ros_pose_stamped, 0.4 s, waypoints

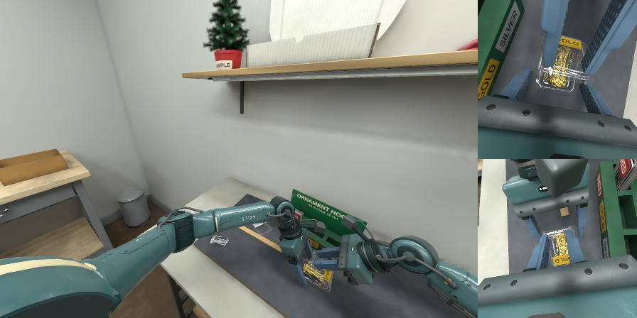R 487 -40 92, 12 69 -71, 99 -17 0, 28. L 492 -12 32, -9 -49 -87, -98 18 1, 82. Base. Camera 112 40 548, 82 40 -41, 44 -90 0
right_pose: {position: {x: 0.4866, y: -0.0399, z: 0.0923}, orientation: {x: -0.708, y: -0.597, z: -0.290, w: 0.243}}
right_gripper: {position: 0.0282}
left_pose: {position: {x: 0.4922, y: -0.0124, z: 0.0319}, orientation: {x: 0.620, y: -0.741, z: 0.163, w: 0.200}}
left_gripper: {position: 0.0824}
base: {forward: 0.0000, left: 0.0000, turn_left: 0.000}

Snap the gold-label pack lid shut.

right_pose: {position: {x: 0.4893, y: -0.0239, z: 0.0705}, orientation: {x: -0.708, y: -0.596, z: -0.291, w: 0.243}}
left_pose: {position: {x: 0.4960, y: 0.0082, z: 0.0681}, orientation: {x: 0.620, y: -0.741, z: 0.164, w: 0.200}}
base: {forward: -0.0002, left: 0.0000, turn_left: 0.000}
